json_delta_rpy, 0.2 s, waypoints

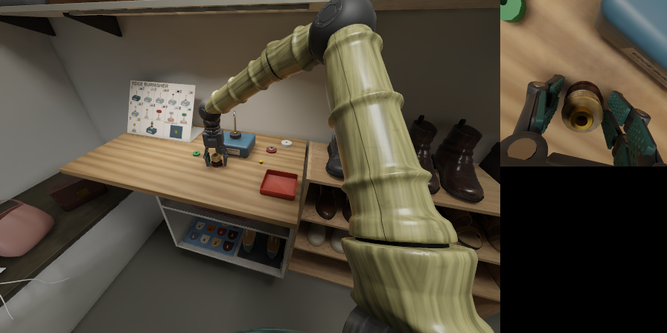R 826 -221 23, 0 0 -100, -42 -91 1, 63. Head -27 36. Camera 128 -40 503, 72 -36 -59, -45 -89 0

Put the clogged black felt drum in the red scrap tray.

{"arm": {"position": {"x": 0.2, "y": 0.0, "z": 18.6}, "rotation": {"roll": 0.0, "pitch": -0.2, "yaw": 0.0}}}
